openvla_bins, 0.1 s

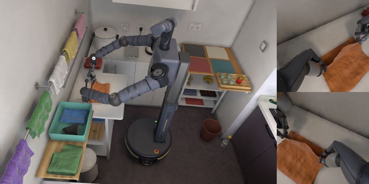R -404 -101 1870, 47 83 31, -88 43 19, 0, tips 16 40 126, 19 52 126, 6 45 63, -10 43 56, -22 42 51. L -403 51 1728, 49 28 83, 87 -13 -47, 0, tips 14 -38 125, 16 -52 126, 6 -45 63, -10 -43 56, -22 -42 51. Base. Camera 1370, 9 -68 -73

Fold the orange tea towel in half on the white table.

124 130 130 129 129 127 0 128 128 128 128 128 128 128 128 128 128 128 128 128 128 128 124 130 130 128 130 127 0 128 128 128 128 128 128 128 128 128 128 128 128 128 128 128 128 128 128
